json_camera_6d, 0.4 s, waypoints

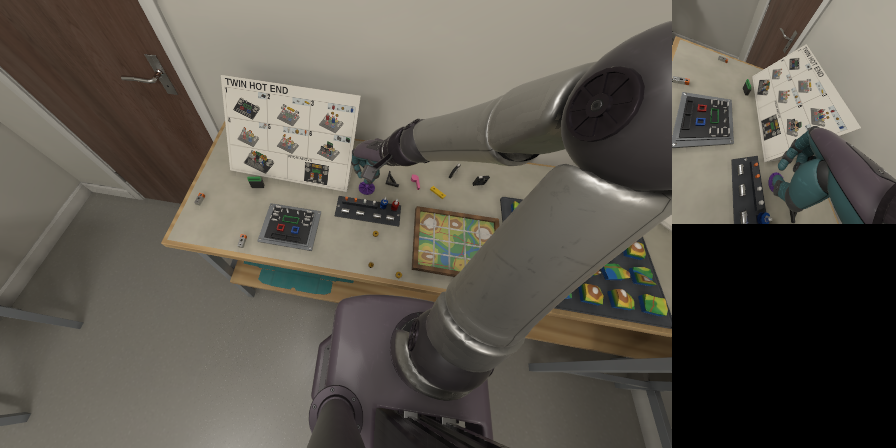R 73 -123 732, 0 47 88, -64 -68 36, 1, tips 16 34 121, 17 57 122, 6 43 73, -10 40 65, -21 39 59. Base. Camera 791, 0 -47 -88
{"arm": {"position": [0.073, -0.123, 0.732], "rotation": [-0.768, 0.566, -0.299, -0.640, -0.679, 0.360], "gripper": 0.001, "thumb": [0.016, 0.034, 0.121], "index": [0.017, 0.057, 0.122], "middle": [0.006, 0.043, 0.073], "ring": [-0.010, 0.040, 0.065], "little": [-0.021, 0.039, 0.059]}, "base": [0.000, 0.000, 0.000]}

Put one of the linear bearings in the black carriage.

{"arm": {"position": [0.037, -0.096, 0.793], "rotation": [-0.397, 0.809, -0.434, -0.918, -0.353, 0.183], "gripper": 0.019, "thumb": [0.015, 0.023, 0.124], "index": [0.015, 0.070, 0.125], "middle": [0.006, 0.043, 0.075], "ring": [-0.010, 0.040, 0.067], "little": [-0.021, 0.039, 0.060]}, "base": [0.000, 0.000, 0.000]}
